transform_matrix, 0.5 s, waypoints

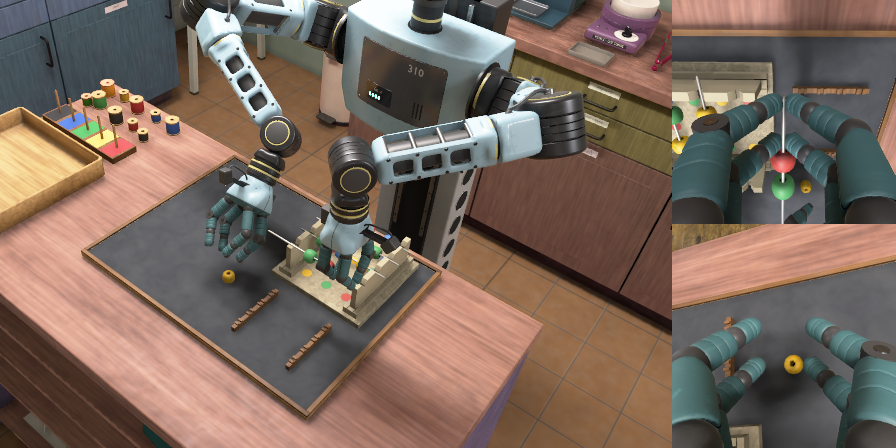R 564 -52 95, 73 7 -68, -10 -98 -20, 32, tips 19 -24 131, 19 24 131, -19 24 131, -19 -24 131. L 516 173 143, 0 5 -100, 100 0 0, 0, tips 19 8 131, 19 -8 131, -19 -8 131, -19 7 131. Base. Camera 1174 576 949, -62 -41 -67, -61 79 8
right matrix: 0.676 -0.095 0.731 0.564 -0.209 -0.976 0.065 -0.052 0.707 -0.197 -0.679 0.095; gripper: 0.032; thumb: 0.019 -0.024 0.131; index: 0.019 0.024 0.131; middle: -0.019 0.024 0.131; ring: -0.019 -0.024 0.131
left matrix: 0.001 1.000 -0.002 0.516 0.999 -0.001 0.050 0.173 0.050 -0.002 -0.999 0.143; gripper: 0.000; thumb: 0.019 0.008 0.131; index: 0.019 -0.008 0.131; middle: -0.019 -0.008 0.131; ring: -0.019 0.007 0.131
base: 0.000 0.000 0.000

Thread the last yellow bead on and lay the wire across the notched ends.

right matrix: 0.614 0.003 0.789 0.571 0.003 -1.000 0.001 -0.049 0.789 0.002 -0.614 0.065; ring: -0.019 -0.024 0.130
left matrix: 0.001 1.000 -0.002 0.515 0.999 -0.001 0.049 0.174 0.049 -0.002 -0.999 0.143; thumb: 0.019 0.003 0.130; index: 0.019 0.000 0.128; middle: -0.019 -0.002 0.128; ring: -0.019 0.002 0.129
